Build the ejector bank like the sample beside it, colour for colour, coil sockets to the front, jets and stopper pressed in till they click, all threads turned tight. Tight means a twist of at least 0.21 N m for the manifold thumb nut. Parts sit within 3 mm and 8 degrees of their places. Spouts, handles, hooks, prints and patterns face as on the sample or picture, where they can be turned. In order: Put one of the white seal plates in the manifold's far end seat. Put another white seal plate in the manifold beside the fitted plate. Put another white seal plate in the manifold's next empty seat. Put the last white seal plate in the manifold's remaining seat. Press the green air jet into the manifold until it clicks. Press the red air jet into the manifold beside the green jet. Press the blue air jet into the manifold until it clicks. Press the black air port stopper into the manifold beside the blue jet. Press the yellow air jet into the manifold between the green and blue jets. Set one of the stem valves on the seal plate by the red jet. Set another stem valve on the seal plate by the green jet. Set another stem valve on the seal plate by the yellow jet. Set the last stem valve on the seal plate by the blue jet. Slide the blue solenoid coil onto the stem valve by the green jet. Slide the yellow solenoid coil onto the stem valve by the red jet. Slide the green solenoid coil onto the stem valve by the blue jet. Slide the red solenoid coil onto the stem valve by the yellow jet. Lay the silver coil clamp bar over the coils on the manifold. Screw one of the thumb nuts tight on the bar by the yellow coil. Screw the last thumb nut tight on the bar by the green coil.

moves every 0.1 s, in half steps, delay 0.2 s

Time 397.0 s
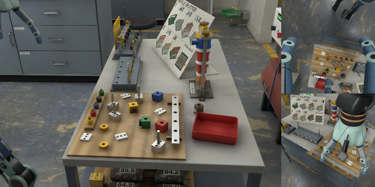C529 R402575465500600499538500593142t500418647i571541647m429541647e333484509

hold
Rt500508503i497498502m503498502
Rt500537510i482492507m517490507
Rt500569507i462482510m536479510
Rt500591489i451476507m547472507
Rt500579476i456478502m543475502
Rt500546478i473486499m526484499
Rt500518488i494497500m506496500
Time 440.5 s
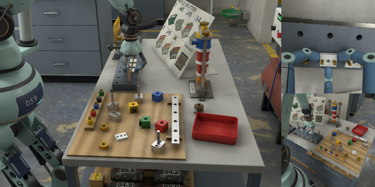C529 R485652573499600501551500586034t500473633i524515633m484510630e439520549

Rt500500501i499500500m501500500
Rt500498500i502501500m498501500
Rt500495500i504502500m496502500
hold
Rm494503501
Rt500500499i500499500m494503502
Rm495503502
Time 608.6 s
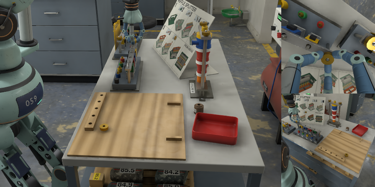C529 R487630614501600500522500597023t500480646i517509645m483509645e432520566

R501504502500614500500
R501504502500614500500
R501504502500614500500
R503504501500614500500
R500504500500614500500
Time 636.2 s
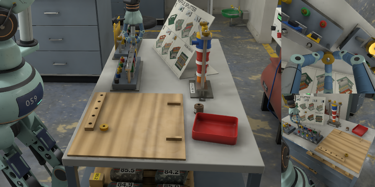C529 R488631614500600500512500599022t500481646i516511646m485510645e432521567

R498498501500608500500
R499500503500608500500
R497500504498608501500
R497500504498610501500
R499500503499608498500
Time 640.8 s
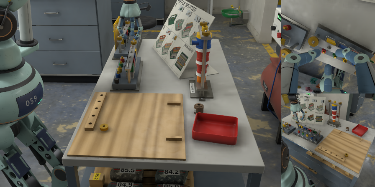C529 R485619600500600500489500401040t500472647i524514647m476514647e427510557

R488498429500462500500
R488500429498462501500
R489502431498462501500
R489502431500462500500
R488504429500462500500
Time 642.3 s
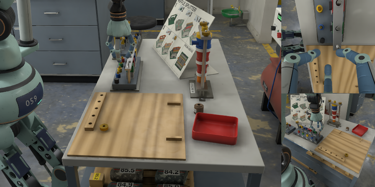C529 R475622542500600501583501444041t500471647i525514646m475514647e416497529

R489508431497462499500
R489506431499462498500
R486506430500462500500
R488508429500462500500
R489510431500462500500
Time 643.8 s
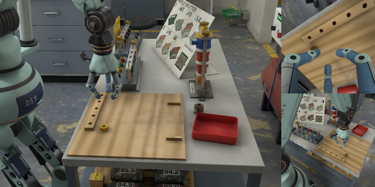C529 R465632485500600500589500546041t500471647i525514646m475514647e417500507

R491566446499470498500
R493560467497480499500
R499542487497492499500
R501522497
hold
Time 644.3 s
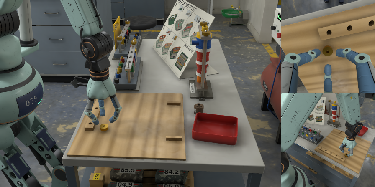C529 R463647472500600500574500567041t500471647i525514646m475514647e425509496

R498500501500500500500
hold
hold
R497510499
R497520499
R497526499
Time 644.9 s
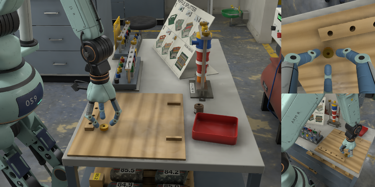C529 R463649472500600500574500567041t500471647i525514646m475514647e426511495

R500522500
R500514500
hold
hold
Rt500505500i495497500m504498500
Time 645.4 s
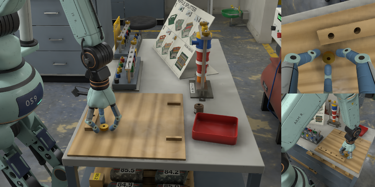C529 R462654471500600500574500567041t500471647i525514646m475514647e429514493

Ri491495500
Rt500505500i496498500m504498500
Rt500505500i496497500m504498500
Rt500505500i501500500m504498500
Rt500504500m504498500
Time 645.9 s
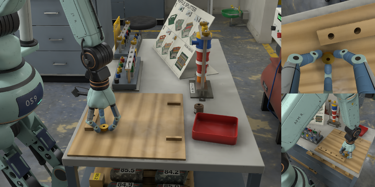C529 R462654471500600500574500567030t500477647i519511647m479512647e429514493

Rt500504499i494497498m505497498
Rt500507496i489494495m509494495
Rt500508496i488493495m510493495
Rt500509495i488493494m511493494
Rt500509496i488493494m512493494
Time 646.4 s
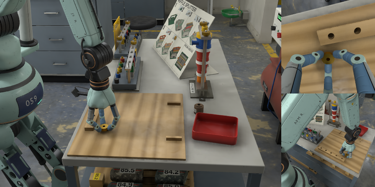C529 R462654471500600500574500567024t500480646i518510646m482510646e429514493

hold
hold
R501486506500498500500
R503470514500494500500
R508456535500482500500
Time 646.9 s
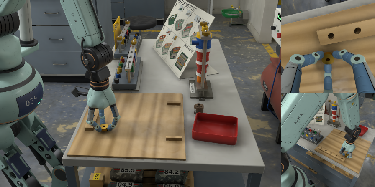C529 R462654472500600500574500567024t500481646i517510646m482510646e429514493

R515450556500472500500
R518450570502466499500t500510496i487493494m513492493
R520454573503464501500t500511495i485492493m515491492
R518458574503462501500t500513494i484490491m517490490
R518460574502462499500i483490491m517489490
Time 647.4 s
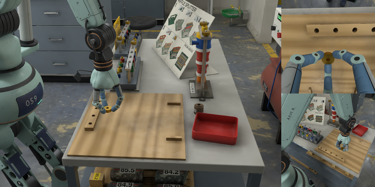C529 R466642485500600500557500582023t500481646i517510646m482510646e424506502

R519460576502464499500
R519462576502464499500
R521464575502462499500
R520466573503462501500
R520466573503464501500
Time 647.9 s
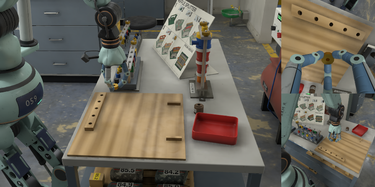C529 R471631505500600501526499597023t500481646i517509646m482509646e420500514

R518466574502464499500
R518466574502464499500
R518468574502464499500
R519470576502462499500
R521472575502462499500
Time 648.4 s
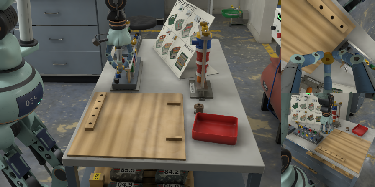C529 R476622525500600501492499600023t500481646i517509646m482509646e416497522

R518476570503466501500
R515484565504468500500
R513498548504476498500
R507506530502486499500
R504506511500494500500
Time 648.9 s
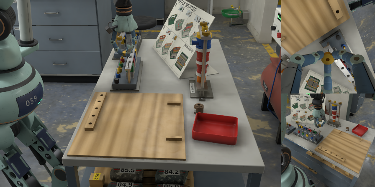C529 R481616544500600503460497592023t500481646i517509646m482509646e417497528

Rt499509496i490494495m512493494
R500500500t499509496
Rt499509496
R500502500t499509496i489494495
R500508500500496500500
R500516500500494500500
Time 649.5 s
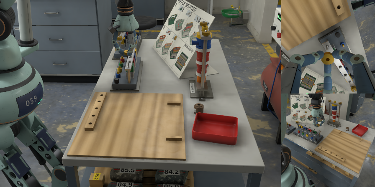C529 R482617547500600503456497590023t500480646i517509646m482509646e418498530

R499524498497490499500
R501528497497488499500
R502524499497490499500
R502520499497492499500
R500514500
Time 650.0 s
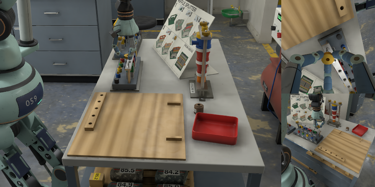C529 R482622547500600502450499587023t500480646i517509646m482509646e421499531

R499510498500498500500
R500510500
R500512500
R500516500
R500518500
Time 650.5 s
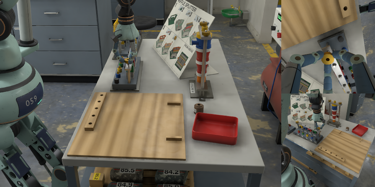C529 R482626546500600501447499585023t500480646i517509646m482509646e423501531

R500514500
R500508500t499510496i490493495m512492494
hold
Rt499511495i488492494m514491492
Rt499513494i486491492m516490491
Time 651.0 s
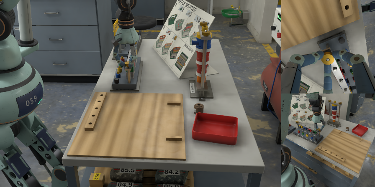C529 R482629546500600501447500585023t500480646i517509646m482509646e425503532

Rt499514493i484490491m517489490
R500502500500508500500t499514493
R501502502500544500500t499514494
R499502503500584500500t499513494i484491492
R499502503500604500500
R501502502498608501500t499514494i484492492
R501502502499608503500
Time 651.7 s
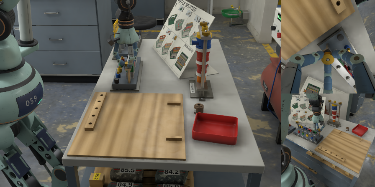C529 R482629547500600501476500597023t500481646i517508646m483509646e425503532

R502502504501608502500
R504502503500608500500
R503502501500608500500t499514493i484493492m517489490
R503502501500608500500
R503502501500608500500
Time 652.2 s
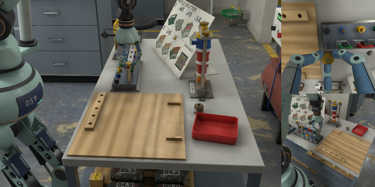C529 R482630547500600500568500573023t500480646i517508646m482509645e426503532

R503502501500610500500
R503502501500608500500
R504502500498608501500t499514493i485492492
R504502500498606501500t499514493
R504502500500608500500t499514494m517489490
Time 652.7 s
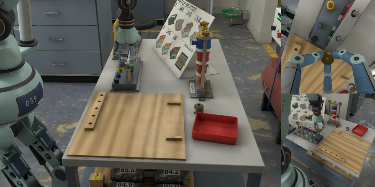C529 R483630547500600501598500482023t500480646i517509646m482509645e426503532

R502502499500608500500t499514494i486493493m517489491
R502502499500608500500t499514494
R502502499500608500500t499515493m517489490
R502502499500608500500t499515493m518489490
R502502499498608501500t499514493
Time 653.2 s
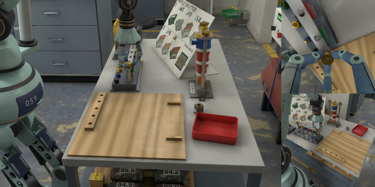C529 R483630547500600501538501408023t500480646i516508645m482508646e426503532

R501502497498608501500t499514493m517490490
R501504497498608501500t499511495i490494495m513492493
R499502498500608500500t500504499i496498499m505497498
R499502498500602500500t500499500i501500500m499500500
R500504500498564501500t500497500i503501500m497501500
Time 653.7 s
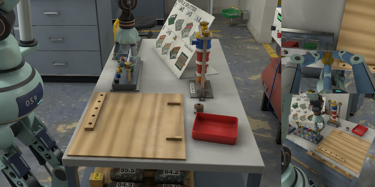C529 R483630546500600501443500418023t500481645i516509645m481509646e426503532

Rt500496500i503502500m497501500
R500502500500504500500
hold
R500498500t500499500i502501500m499501500
R501496502t500498500i502502500m499502500
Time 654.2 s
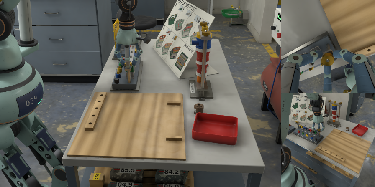C529 R483630546500600501411500454031t500476646i519510646m478510646e426503532

R501494502499492498500i502502500
R501496502499456498500i502502501
R500500500500418500500
R500500500501400502500m500501501
R500500500500396500500
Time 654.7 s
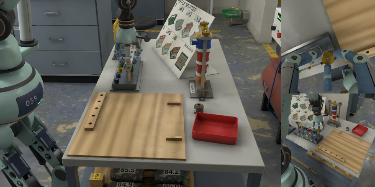C529 R483629546501600500418501442035t500474646i522513646m477512646e425503532

R500500500500396500500
R500500500500394500500
R500500500502394499500
R500500500502394499500
R500500500500394500500
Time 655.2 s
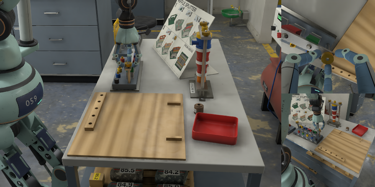C529 R483629546500600500500500400037t500474646i523513647m477513647e426503532

R500500500500396500500
R500500500501396502500
R500500500501396502500
R500500500500396500500
R500500500502394499500
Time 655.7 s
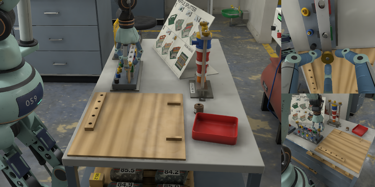C529 R483629546500600500583500444037t500474646i523513647m477513647e426503532

R500500500502394499500
R500500500500394500500
R500500500500396500500
R500500500500396500500
R500500500500396500500
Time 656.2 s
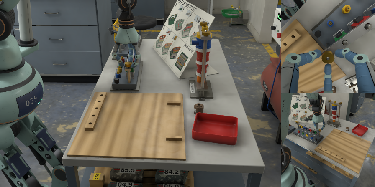C529 R483629546500600500593500538037t500474646i523513647m477513647e425503532

R500500500500396500500
R500500500500394500500
R500500500500396500500
R500500500501396502500
R500500500501394502500
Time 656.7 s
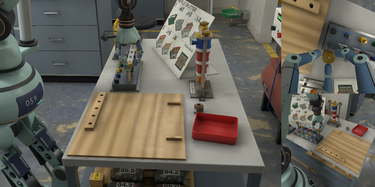C529 R483629546500600500521500598037t500474646i523513647m477513647e425503532

R500502500502394499500
R500500500502394499500
R500500500500396500500
R500500500500396500500t500505501i495497500m506497500
R500500500502396499500t500502500i498498499m503498499
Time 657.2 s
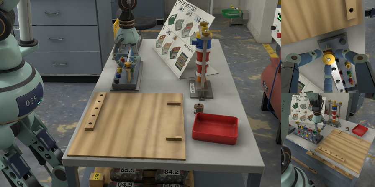C529 R483629546500600500430500572037t500474646i523513647m477513647e426503532

R500500500502404499500t500506498i490494496m510494496
R500500500500438500500t500505500i495497500m505497500
Rt500503501i497499501m500501501
R500500500500496500500t500501500i498499500m504500499
Rt500506496i489493494m513494493
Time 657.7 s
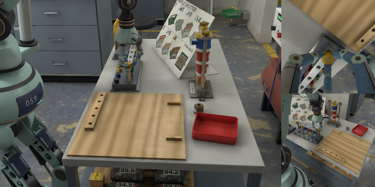C529 R483629546500600500400500496025t500479646i517510646m481509646e426503532

Rt500512493i483489489m520490488
R500500500500508500500t500509495i487492492m516492492
R500498500500548500500m515493493
R500498500500588500500i487494493
R502498499500608500500m514492493
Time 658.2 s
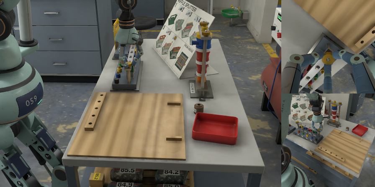C529 R483630546500600500400500496023t500480645i517509646m482509646e426503532

R502498499498612501500t500510496i484494492m515491492
R500498500497614499500t500511495i481493490m517489490
R500498500497612499500t500513494i479492488m519488488
R500498500500612500500
R503498501500614500500
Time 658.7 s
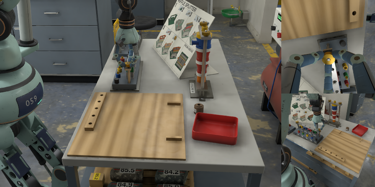C529 R482630546500600500438500578023t500481645i517508646m483510646e426503532

R503498501500614500500m518488489
R503498501500614500500
R503498501500612500500
R503498501498612501500
R503498501498612501500i478493488
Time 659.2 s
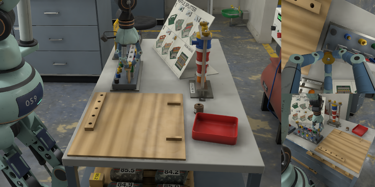C529 R482630546500600500537500593023t500481645i517508645m483510645e426503532

R502498499499612498500
R502498499499614498500
R504498498500614500500
R504498498500614500500
R502498499500612500500i478494489m518488490
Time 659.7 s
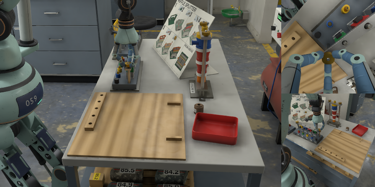C529 R482630547500600500599500515023t500480645i517508645m483509645e426503532

R502498499498612501500
R502498499498612501500
R501498497499610498500
R501498497499612498500
R501500497500612500500i481493489m520490488
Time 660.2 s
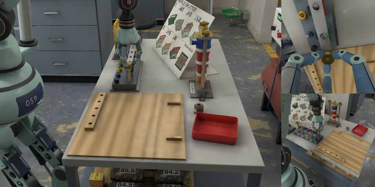C529 R483630547499600500562500422023t500480645i516509645m482508646e426503532

R499500498500612500500
R499498498498614501500
R499498498498614501500t500510495i486494492m516493492
R500498500498612501500t500504499i495498498m506498498
R500498500500604500500t500499500i501500500m499500500
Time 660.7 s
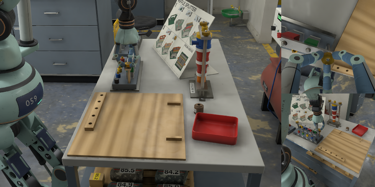C529 R483630546500600500464500407023t500480645i515510645m481507646e426503532

R500500500500568500500t500497500i502502500m497501500
Rt500496500i502502500
hold
Rt500499500m499500500
R500500500500492500500i502501500m498502500
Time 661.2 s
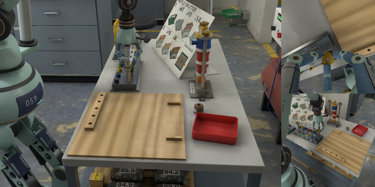C529 R483630546500600500411500454029t500477645i518511645m479509646e426503532

R500500500500454500500t500499501i503501501m499503501
R500500500500412500500t500498501i503501501m499503500
R500500500500392500500i503501501
R500500500502390499500m500501500
R500500500502388499500t500499500m500501500
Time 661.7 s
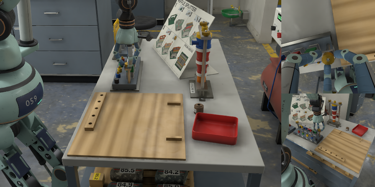C529 R483630546500600500432500427034t500475646i521512646m477512647e426503532

R500500500502388499500
R500500500500386500500
R500500500500388500500
R500500500500388500500
R500500500501388502500
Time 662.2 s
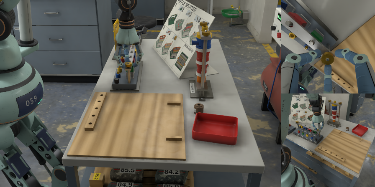C529 R483630546500600500529500404036t500474646i522513647m477513646e426503532

R500498500501386502500
R500500500502386499500
R500500500502388499500
R500500500500388500500
R500500500500388500500
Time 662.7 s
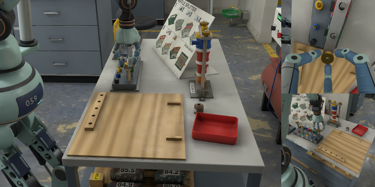C529 R483630546500600500597500477036t500474646i522513647m477513646e426503532

R500500500500386500500
R500500500501388502500
R500500500501388502500
R500500500502388499500
R500500500502388499500
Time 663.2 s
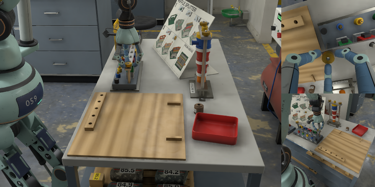C529 R483630546500600500569500573036t500474646i522513647m477513646e426503532

R500500500500388500500
R500500500500390500500
R500500500500388500500
R500500500502388499500
R500500500502388499500
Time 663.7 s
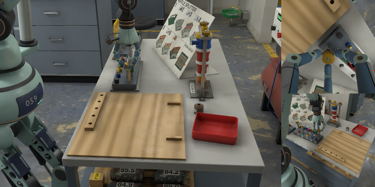C529 R483630546500600500472500596036t500474646i522513647m477513646e426503532

R500500500500388500500t500505500i495497500m505497500
R500500500500388500500t500503500i498499500m502499500
R500500500500394500500t500507498i491495497m509495497
R500500500500434500500t500504500i496497500m504498500
Rm499501500
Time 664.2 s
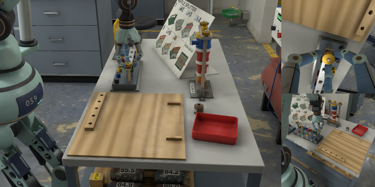C529 R483630546500600500403500524031t500477646i520512647m480512646e426503532

Rt500498501i500499500m501501500
R502500499502500499500t500505497i491494495m510496495
Rt500510495i485491491m516491492
R500500500500500500500t500506498i491494496m510495496
R500500500500508500500t500507497i489493494m513494494
